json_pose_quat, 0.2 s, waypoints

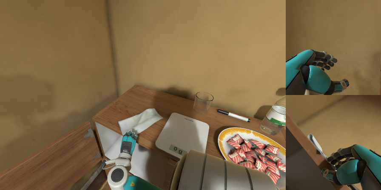R 301 -332 799, 30 -75 -59, 22 -54 81, 14, tips 10 20 82, 14 43 83, 3 44 82, -8 41 80, -18 42 72. L 338 210 792, 76 -44 -47, -64 -63 -44, 35, tips 10 -9 82, 14 -53 83, 2 -54 83, -8 -54 80, -18 -55 72. Head -60 33. Camera 89 -77 1223, 42 -73 -55, -87 -50 0
{"right": {"position": [0.301, -0.332, 0.799], "rotation": [0.446, 0.874, 0.171, 0.086], "gripper": 0.014, "thumb": [0.010, 0.020, 0.082], "index": [0.014, 0.043, 0.083], "middle": [0.003, 0.044, 0.082], "ring": [-0.008, 0.041, 0.080], "little": [-0.018, 0.042, 0.072]}, "left": {"position": [0.338, 0.210, 0.792], "rotation": [0.002, 0.742, -0.429, 0.515], "gripper": 0.035, "thumb": [0.010, -0.009, 0.082], "index": [0.014, -0.053, 0.083], "middle": [0.002, -0.054, 0.083], "ring": [-0.008, -0.054, 0.080], "little": [-0.018, -0.055, 0.072]}, "head": [-1.046, 0.576]}

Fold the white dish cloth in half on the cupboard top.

{"right": {"position": [0.303, -0.331, 0.801], "gripper": 0.005, "thumb": [0.010, 0.023, 0.082], "index": [0.014, 0.038, 0.083], "middle": [0.003, 0.039, 0.083], "ring": [-0.008, 0.038, 0.080], "little": [-0.018, 0.040, 0.072]}, "left": {"position": [0.339, 0.210, 0.791], "rotation": [0.004, 0.743, -0.428, 0.515], "gripper": 0.034, "middle": [0.002, -0.053, 0.083], "ring": [-0.008, -0.053, 0.080]}}
